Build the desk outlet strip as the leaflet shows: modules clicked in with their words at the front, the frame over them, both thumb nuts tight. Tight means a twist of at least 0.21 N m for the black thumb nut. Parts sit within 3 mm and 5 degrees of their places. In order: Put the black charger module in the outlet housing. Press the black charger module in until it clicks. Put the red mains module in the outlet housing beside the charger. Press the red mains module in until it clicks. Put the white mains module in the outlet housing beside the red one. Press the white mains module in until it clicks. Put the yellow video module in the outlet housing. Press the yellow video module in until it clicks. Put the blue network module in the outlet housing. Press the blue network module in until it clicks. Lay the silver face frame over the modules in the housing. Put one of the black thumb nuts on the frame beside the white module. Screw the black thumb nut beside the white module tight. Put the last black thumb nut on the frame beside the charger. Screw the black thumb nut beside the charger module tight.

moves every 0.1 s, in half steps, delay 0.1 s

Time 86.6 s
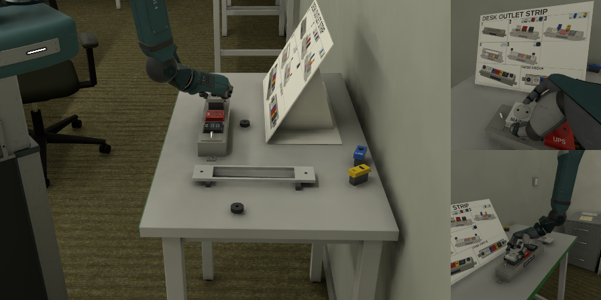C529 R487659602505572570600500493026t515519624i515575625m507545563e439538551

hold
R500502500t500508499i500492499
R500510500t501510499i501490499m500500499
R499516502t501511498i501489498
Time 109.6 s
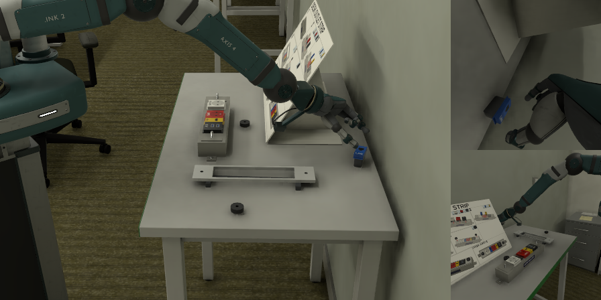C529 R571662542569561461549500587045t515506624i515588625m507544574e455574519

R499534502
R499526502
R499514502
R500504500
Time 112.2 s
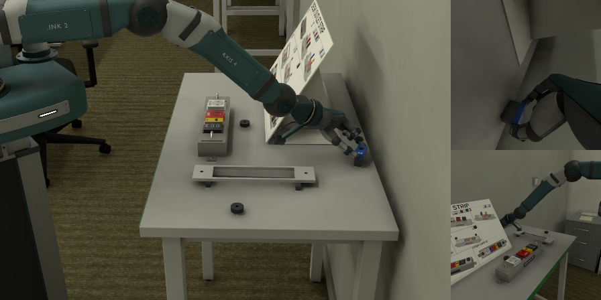C529 R570667542569561461549500587026t515517624i516573625m507544571e455573519

R420458484m500500497
R400478480500500500500m500500497
R393494480
R392502487500498500500m500500497
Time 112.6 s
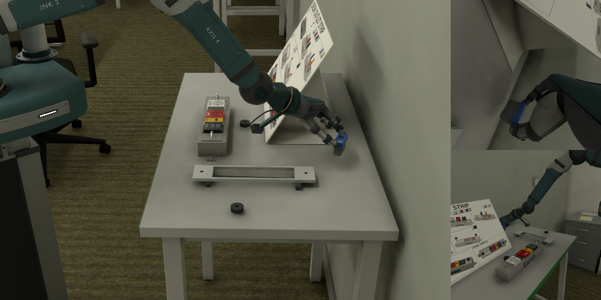C529 R553659539570561462548500588025t515518624i515573625m507544567e450553519

R392502503500494500500
R395506521499492502500
R405512541499488502500m500501498
R426524543500488500500
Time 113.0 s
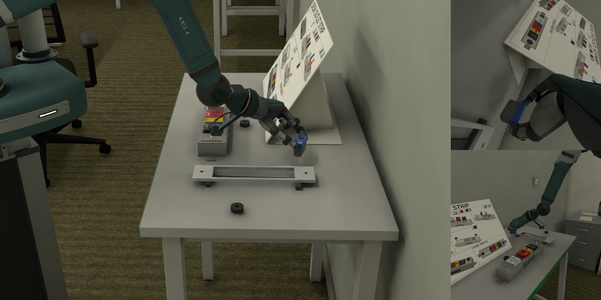C529 R530660542571561465544500590025t515518624i515573625m507544564e445545523

R456542529500492500500
R481544513
R495530506
R497514503
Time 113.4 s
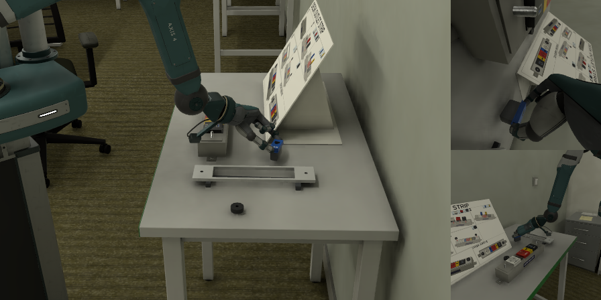C529 R522668547573561469539500592026t515518624i515573625m507545563e446550526

hold
hold
hold
Rt501506499i500494499
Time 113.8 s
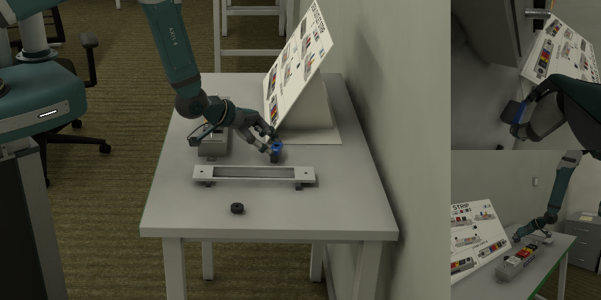C529 R522668547573561469539500592026t514518624i515573625m507545563e447550526

Rt501500500i501500500
Rt500498500i500502500
Rt500496500i500504500
Rt500490500i500512500m500499503
Rt501488500i500515500m500500506
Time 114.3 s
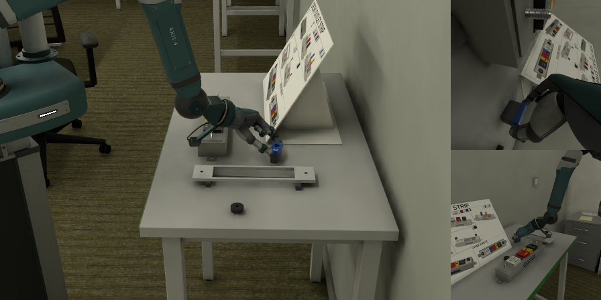C529 R522669548573561469539500592031t514514624i515576625m507545563e447550526

Rt501492500i501511500m500500506
Rt501498500i501503500m500500506
Ri500499500m500499505
Rm500499504
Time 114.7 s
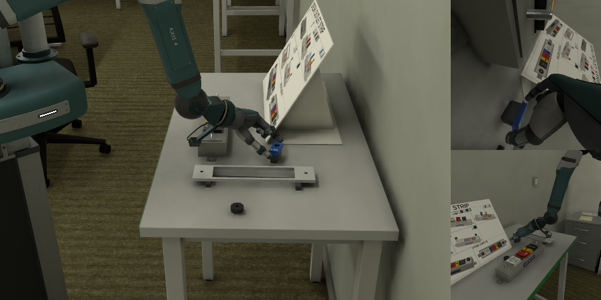C529 R522669548573561469539500592046t515505624i516588625m507544571e447550526

hold
R500498500
R500488500m500500501
R498472499
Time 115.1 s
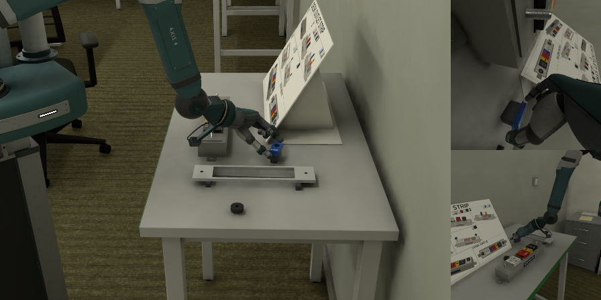C529 R522668548573561469539500592044t515506624i515588625m507543574e446550526

R498470499
R500482500
hold
hold
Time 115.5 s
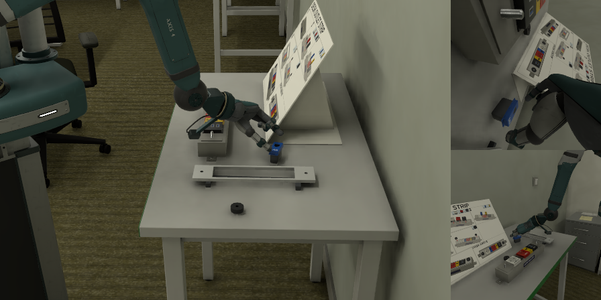C529 R522664548573561469539500592044t515506624i515588625m507543574e445546525

hold
R497482497511508506500t500512500i500487500
R498468496523516513500
R498470496535526521500t500512500i500488500
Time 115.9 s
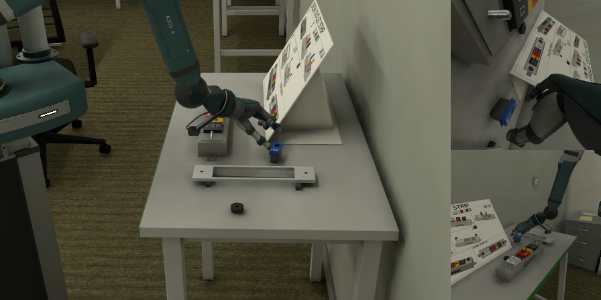C529 R521661547568566470545494589031t515514624i515578625m507543574e443543524

R499480494542532524500t500501500i500498500
R502486494547536525500t500505499i501495499m500500498
R502488494548538526500t500502500i500498500m499500500
R499488494548540526500t500499500i500501500
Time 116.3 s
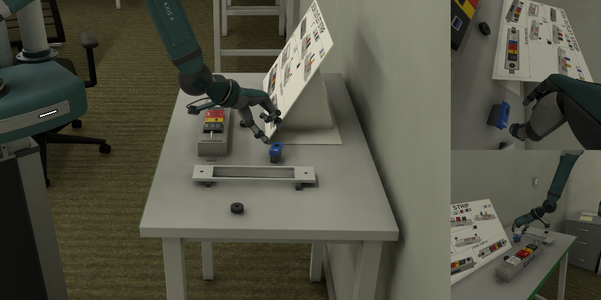C529 R521658547548586481568478569023t515520624i516572625m506543573e441538522

R498490493547540525500t500502500i500497500
R499492492546540522500t500499500i500501500
R500492490546542522500t500505500i500496500
R499494492545542524500t500509499i500492499m501500497
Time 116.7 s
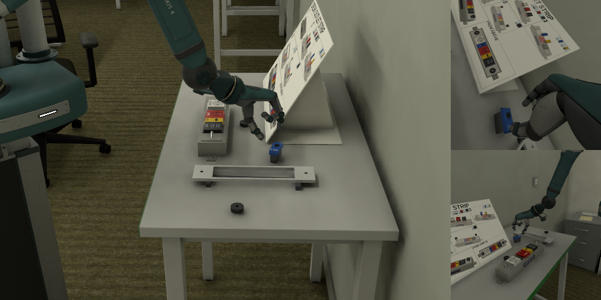C529 R520657546528596502589473536022t515520624i515572625m506543574e440536519

R499494492545542524500t501511498i501489498
R498494490546544522500t500498500i500503500m500501501
R496494489545546521500m500500502
R493498489545544521500
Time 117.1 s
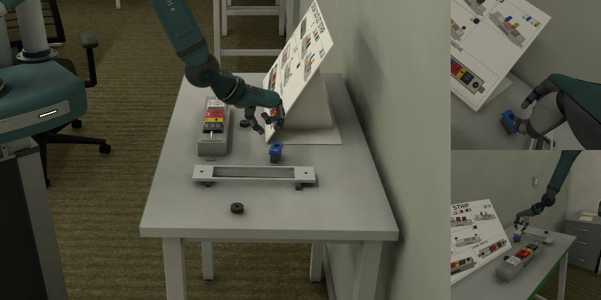C529 R519655545517595527599483497017t515524624i516570625m506543573e440534517

R492500491540544520500m500500501
R494510495533534517500
R497516497522524510500
R498514499511512506500
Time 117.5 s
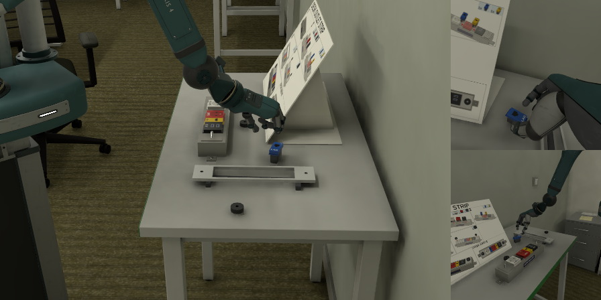C529 R517657545516587546595499469021t515521624i516573625m506543574e441535516

hold
hold
hold
R496482505491488495500t500487500i500513500
R494466511479476491500t500484500i500515500
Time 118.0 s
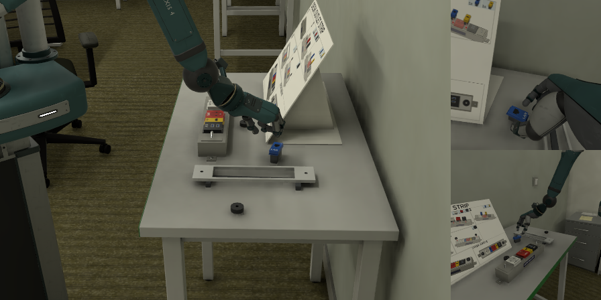C529 R517657545515587546595500468022t515521624i516573625m506543574e440534516

R489476514467462486500
R488494518458452482500
R486506520455450479500
R486506520454450478500
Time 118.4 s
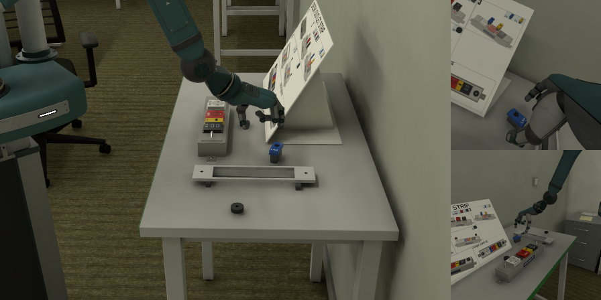C529 R515654547515595527599484500044t515506624i515587625m506543574e438532518

R484506520454450478500
R485506519452450476500
R485506519453450475500
R483506517453452475500
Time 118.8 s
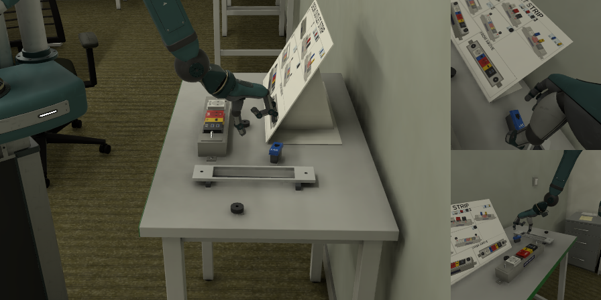C529 R513655550527596500587476543045t515505624i515587625m506543574e437532522

R482508516453452475500
R483510517452452474500
R485512516452454474500
R487514513455456473500
